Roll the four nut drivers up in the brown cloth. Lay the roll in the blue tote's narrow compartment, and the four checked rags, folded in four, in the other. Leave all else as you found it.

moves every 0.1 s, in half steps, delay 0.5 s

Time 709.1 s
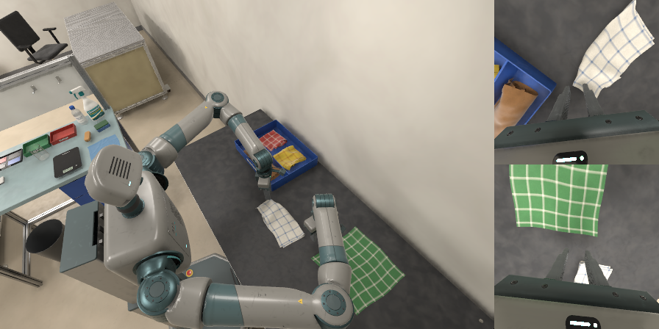C549 R538765369500600500413500450041e526685287 L491772426502600495475496403032e441673491

R470512527501502501500 L514500492501544501500e523494480
R474514522 L516502490501544501500
R479512518499502501500 L516500490501544501500
R481512515 L516500490501542501500
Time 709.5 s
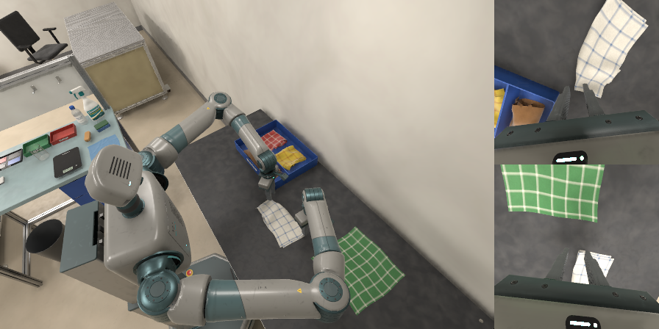C549 R531768376499600499413498451038e526687294 L494772425500600497451497413035e444673488

R486510511499502501500 L511500492500536500500
R491506506 L509500494500528500500
R496502501 L504500496500516500500
hold
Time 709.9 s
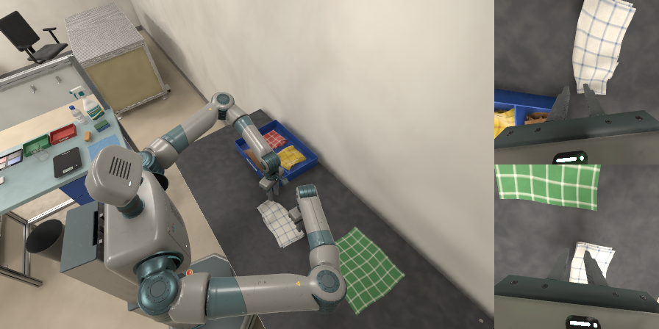C549 R526771381498600499413498452038e525690298 L497772424498600498430497429035e448672485

hold
hold
hold
hold
